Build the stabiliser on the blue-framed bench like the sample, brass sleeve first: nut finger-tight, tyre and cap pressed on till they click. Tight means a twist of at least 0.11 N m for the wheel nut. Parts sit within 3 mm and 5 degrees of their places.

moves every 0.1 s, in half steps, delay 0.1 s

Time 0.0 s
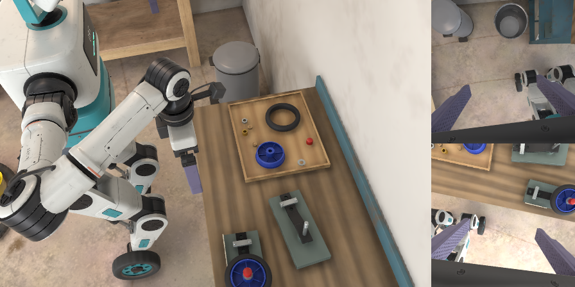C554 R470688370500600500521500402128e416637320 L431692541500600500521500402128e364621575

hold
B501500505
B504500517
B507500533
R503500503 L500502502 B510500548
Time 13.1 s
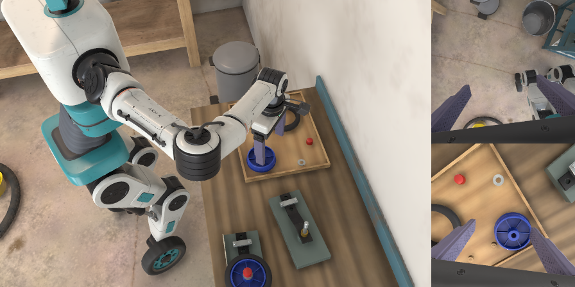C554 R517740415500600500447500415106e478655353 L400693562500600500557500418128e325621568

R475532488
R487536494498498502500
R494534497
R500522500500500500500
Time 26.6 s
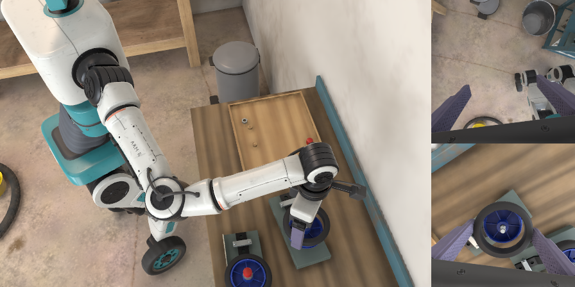C554 R534729348500600500450500413109e461679343 L400692562500600500557500418128e325621568

R500528500
R500526500
R500526500
R500522500
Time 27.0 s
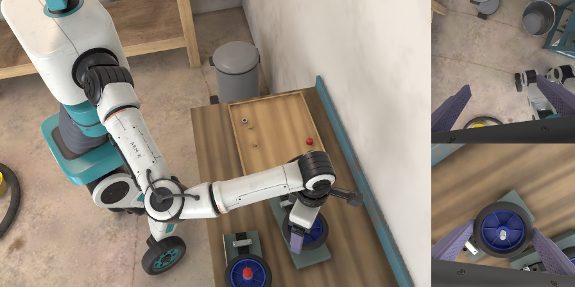C554 R534735348500600500450500413109e460681343 L400692562500600500557500418128e325621568

R500518500
R500516500
hold
hold
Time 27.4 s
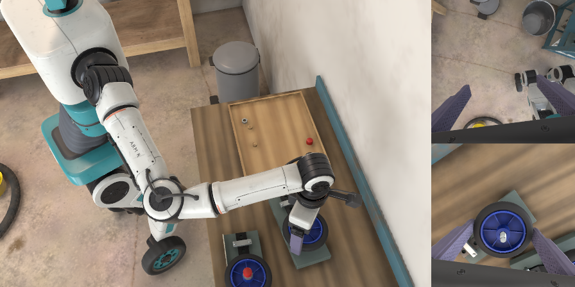C554 R534737349500600499450500413109e460681343 L400693562500600500557500418128e325621568

R500510500
R500504500502500500519
hold
hold
hold
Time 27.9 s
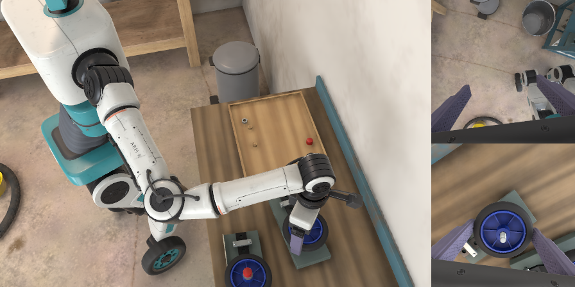C554 R534737349500600500451500413119e460681343 L400693562500600500557500418128e325621568

hold
hold
R500480500
R500458500
R500434502
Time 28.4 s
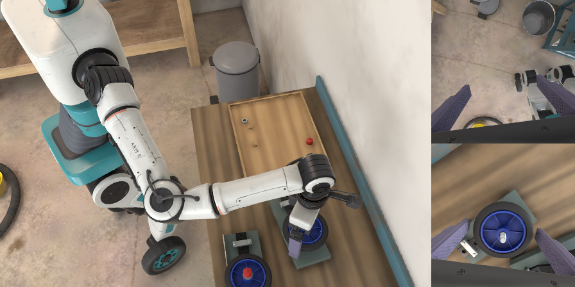C554 R534736349500600500450500413128e460681343 L400692562500600500557500418128e325621568

R501420508500502500460
R504436531500508500460
R506464553498516502460
R507488564500526502460
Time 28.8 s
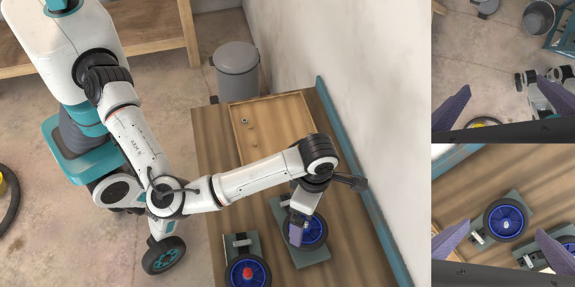C554 R534721352501600501448501414120e463677344 L400692562500600500557500418128e325621568

R508500568500532500460
R509510574502534500460
R509514580502536500460
R508516582502536500469
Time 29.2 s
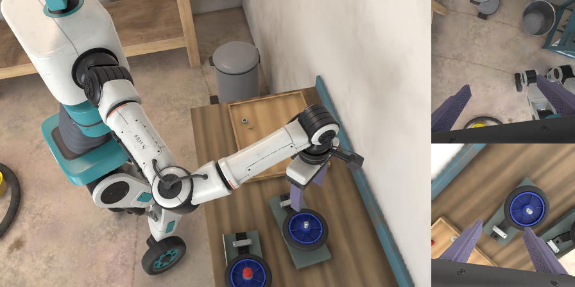C554 R536721369500600499428499431058e468670346 L400692562500600500557500418128e325621568

R509516578502536498500
R508516570502536498500
R507516564502534500500
R508516558502534500500
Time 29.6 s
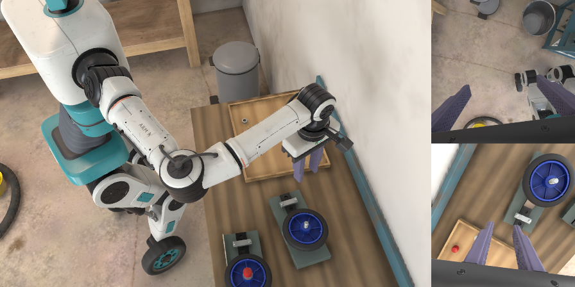C554 R538724383500600499413500450038e472663348 L400692562500600500557500418128e325621568

R506518553502534498500
R506522555502530498500
R508528558502526500500e528464532
R509540562e534472541
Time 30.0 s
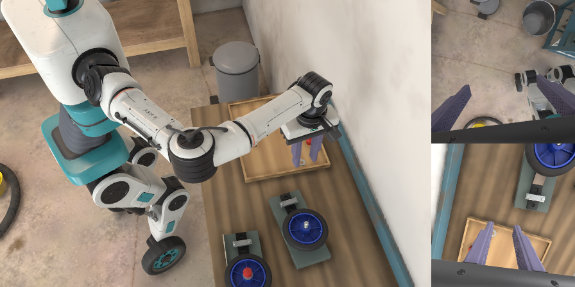C554 R539728395500600499404500473038e478652353 L400692562500600500557500418128e325621568

R509550560502504498500
R506548541
R503538519
R501520506
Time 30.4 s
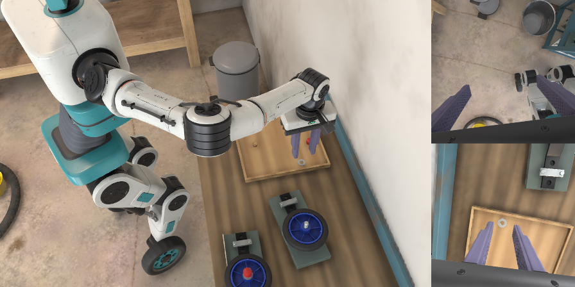C554 R541737407500600499402500479038e485647362 L400693562500600500557500418128e325621568

R500506502
hold
R500500500500500500500
hold
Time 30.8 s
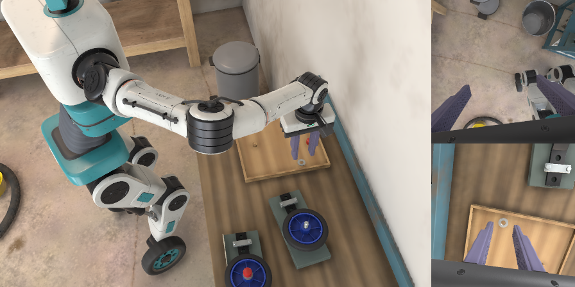C554 R541740408500600500402500479038e485647363 L400692562500600500557500418128e325621568

R500502500
R500516500
R500534500
R500538500e510494516
R500532500e510494516
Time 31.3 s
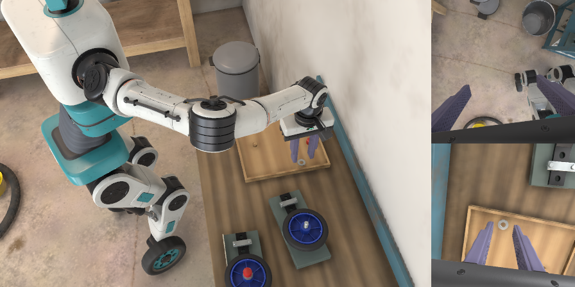C554 R540745408500600500402500479038e486648364 L400692562500600500557500418128e325621568

R500526500e508496513
R498524498e506496511
R500514500
hold
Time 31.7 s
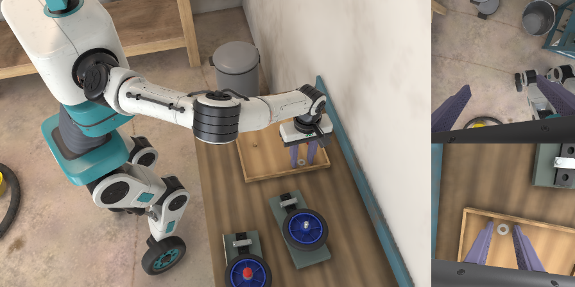C554 R540750408500600500402500479038e488646368 L400692562500600500557500418128e325621568

hold
R500500500500500500479
hold
hold
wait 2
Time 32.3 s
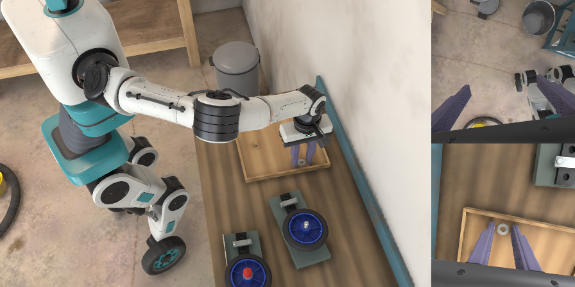C554 R540750408500600500402500479023e489646368 L400692562500600500557500418128e325621568

hold
hold
R500500500500500500492
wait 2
R500480500
R500458498
R499432490
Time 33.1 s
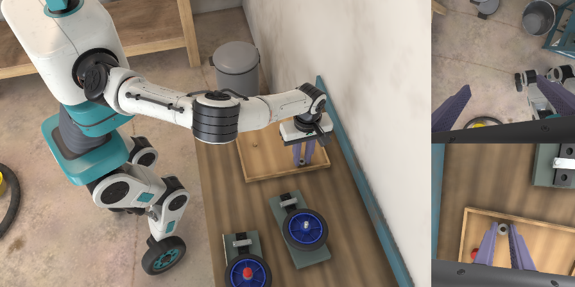C554 R541747408500600500402500479022e488646367 L400692562500600500557500418128e325621568

R497416477
R494414455
R492424432
R490442414e456568441
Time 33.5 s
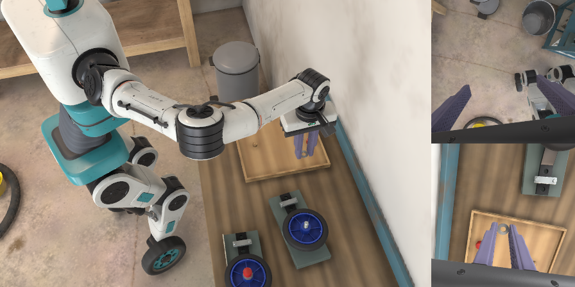C554 R540730401501600501402501479022e481645359 L400693562500600500557500418128e325621568

R488460403
R487478395
R489488393
R488496391
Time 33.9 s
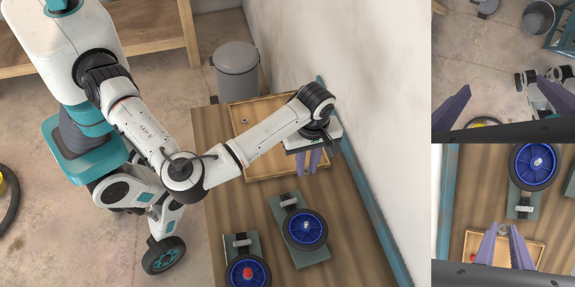C554 R538722380501600502402501479022e471666348 L400692562500600500557500418128e325621568

R486500391e473550492
R485502395e472518486
R488502403e474500484
R491500424
